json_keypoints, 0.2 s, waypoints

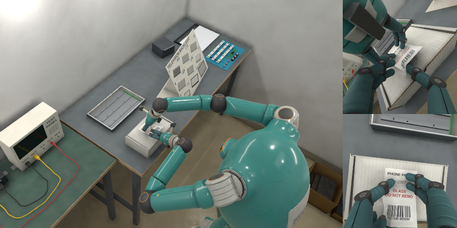R 595 95 89, 32 2 -95, 31 -94 9, 22, tips 0 -20 145, 12 20 147, -12 20 147. L 518 107 103, 85 -5 -53, -42 -69 -59, 21, tips 0 20 145, 12 -17 146, -12 -18 146. Base. Camera -120 807 1386, 40 -51 -76, -71 -70 9
{"right": {"points": [556.8, 93.3, 202.5, 588.3, 115.4, 86.9, 601.7, 75.2, 90.6], "thumb": [0.0, -19.6, 145.1], "index": [11.5, 19.7, 146.6], "middle": [-11.5, 20.3, 146.6]}, "left": {"points": [416.6, 113.5, 166.2, 509.7, 92.8, 90.6, 526.8, 121.0, 115.0], "thumb": [0.0, 20.4, 144.5], "index": [11.5, -17.1, 146.2], "middle": [-11.5, -18.2, 146.2]}, "base": [0.0, 0.0, 0.000]}

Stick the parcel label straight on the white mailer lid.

{"right": {"points": [557.2, 93.5, 196.6, 588.2, 117.5, 80.5, 603.5, 70.7, 85.5], "thumb": [0.0, -26.1, 147.1], "index": [11.5, 20.1, 146.7], "middle": [-11.5, 20.0, 146.7]}, "left": {"points": [414.5, 111.8, 166.3, 507.4, 90.4, 90.6, 524.6, 118.7, 114.9], "thumb": [0.0, 19.9, 145.4], "index": [11.5, -17.6, 146.3], "middle": [-11.5, -18.0, 146.1]}, "base": [-0.2, 0.0, 0.000]}
